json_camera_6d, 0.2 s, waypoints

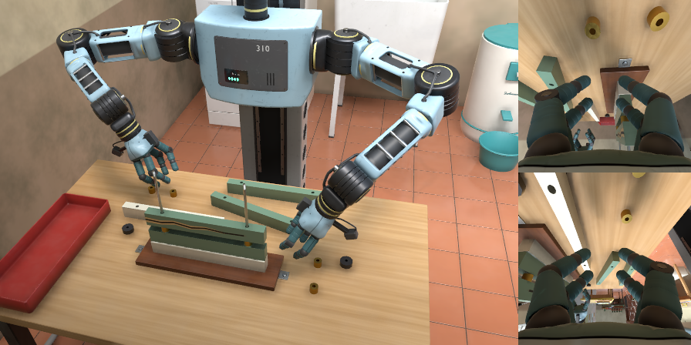R -246 6 1232, 53 75 41, 26 -60 76, 36, tips 18 -26 131, 19 26 131, -19 26 131, -19 -25 131. L 79 156 1064, -45 61 65, -33 56 -76, 36, tips 19 26 131, 19 -26 131, -19 -26 131, -19 25 131. Base. Camera 839, -4 -80 -60
{"right": {"position": [-0.246, 0.006, 1.232], "rotation": [-0.811, 0.293, 0.506, 0.257, -0.599, 0.758], "gripper": 0.036, "thumb": [0.018, -0.026, 0.131], "index": [0.019, 0.026, 0.131], "middle": [-0.019, 0.026, 0.131], "ring": [-0.019, -0.025, 0.131]}, "left": {"position": [0.079, 0.156, 1.064], "rotation": [0.830, 0.556, 0.050, -0.330, 0.561, -0.759], "gripper": 0.036, "thumb": [0.019, 0.026, 0.131], "index": [0.019, -0.026, 0.131], "middle": [-0.019, -0.026, 0.131], "ring": [-0.019, 0.025, 0.131]}, "base": [0.000, 0.000, 0.000]}

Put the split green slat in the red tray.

{"right": {"position": [-0.205, 0.013, 1.171], "rotation": [-0.913, 0.099, 0.397, 0.268, -0.587, 0.764], "gripper": 0.036, "thumb": [0.018, -0.026, 0.131], "index": [0.019, 0.026, 0.131], "middle": [-0.019, 0.026, 0.131], "ring": [-0.019, -0.026, 0.131]}, "left": {"position": [0.060, 0.112, 1.120], "rotation": [0.883, 0.432, -0.186, -0.421, 0.552, -0.719], "gripper": 0.036, "thumb": [0.019, 0.026, 0.131], "index": [0.019, -0.026, 0.131], "middle": [-0.019, -0.026, 0.131], "ring": [-0.019, 0.025, 0.130]}, "base": [0.000, 0.000, 0.000]}
